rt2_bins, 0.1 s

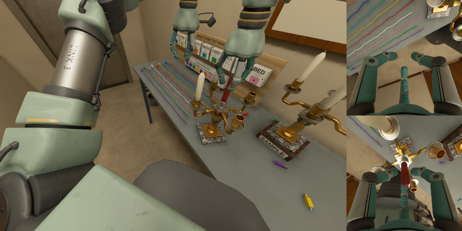R 484 15 291, 0 -4 -100, -32 -95 4, 34, tips 0 -25 146, 22 12 146, -21 13 147. L 585 224 311, -2 3 -100, -56 -83 -1, 36, tips 0 26 147, 22 -13 146, -22 -13 147. Base. Camera 99 36 498, 61 30 -73, 44 -90 0

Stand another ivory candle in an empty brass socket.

0 127 121 143 128 128 124 195 128 128 128 128 128 128 128 128 128 128 128 128 128 128 128 191 128 128 128 128 128 128 128 128 128 128 128 128
